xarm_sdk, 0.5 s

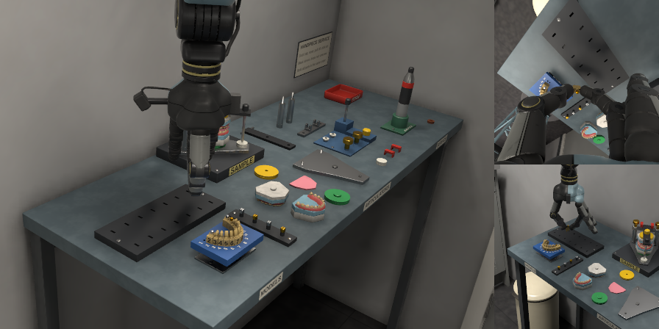R 573 338 107, -2 1 -100, 88 -48 -2, 9, tips 0 -17 175, 30 103 174, 0 16 177, -30 103 173. Camera -159 841 589, 68 -57 -45, -60 -79 9
arm.set_servo_cartesian([573.2, 338.0, 106.9, -178.8, -0.1, 61.6])
arm.set_gripper_position(52)
arm.move_thumb(0.0, -17.2, 175.1)
arm.move_index(30.3, 102.7, 173.6)
arm.move_middle(0.0, 15.5, 176.8)
arm.move_ring(-30.3, 103.1, 173.4)

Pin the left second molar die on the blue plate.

arm.set_servo_cartesian([509.9, 359.7, 98.0, -179.6, 0.1, 22.7])
arm.set_gripper_position(0)
arm.move_thumb(0.0, -6.5, 171.1)
arm.move_index(30.3, 108.2, 169.7)
arm.move_middle(0.0, -1.2, 169.5)
arm.move_ring(-30.3, 108.0, 170.0)
